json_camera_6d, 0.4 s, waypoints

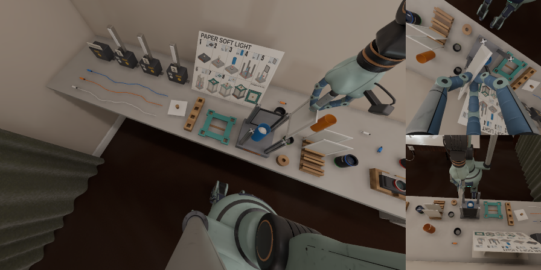R 340 -88 405, 4 37 93, -93 -32 17, 1, tips 0 -10 147, 6 5 146, -6 5 146. Base. Camera 702, 0 -36 -93
{"arm": {"position": [0.340, -0.088, 0.405], "rotation": [-0.359, 0.871, -0.335, -0.932, -0.319, 0.170], "gripper": 0.001, "thumb": [0.000, -0.010, 0.147], "index": [0.006, 0.005, 0.146], "middle": [-0.006, 0.005, 0.146]}, "base": [0.000, 0.000, 0.000]}

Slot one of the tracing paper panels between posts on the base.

{"arm": {"position": [0.342, -0.086, 0.412], "rotation": [-0.367, 0.869, -0.332, -0.929, -0.327, 0.172], "gripper": 0.000, "thumb": [0.000, 0.001, 0.141], "index": [-0.005, -0.003, 0.139], "middle": [0.007, -0.004, 0.138]}, "base": [0.000, 0.000, 0.000]}
